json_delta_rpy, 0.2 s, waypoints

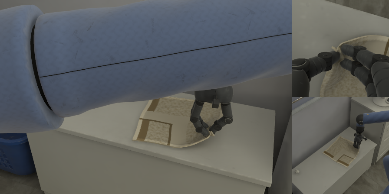R 687 -495 528, 1 0 -100, -19 98 0, 0, tips 0 -12 174, 15 10 176, -15 11 176. Camera -103 -590 1120, 79 31 -53, 36 -93 0

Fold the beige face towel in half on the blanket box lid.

{"arm": {"position": {"x": -3.2, "y": 63.3, "z": 60.0}, "rotation": {"roll": 0.0, "pitch": 0.2, "yaw": -0.5}, "thumb": {"thumb_x": 0.0, "thumb_y": 7.1, "thumb_z": -1.9}, "index": {"index_x": 0.0, "index_y": -5.0, "index_z": -1.0}, "middle": {"middle_x": 0.0, "middle_y": -4.9, "middle_z": -1.1}}}
